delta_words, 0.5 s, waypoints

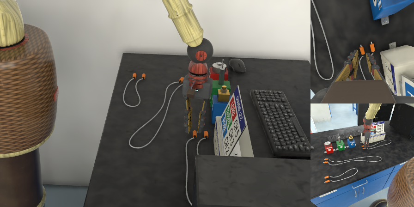R 155 917 1502, 0 100 0, 96 0 -29, 26. Base. Camera 964, 1 48 87, 100 -2 0

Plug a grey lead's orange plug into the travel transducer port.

R down 22 ccw 1 B500500500
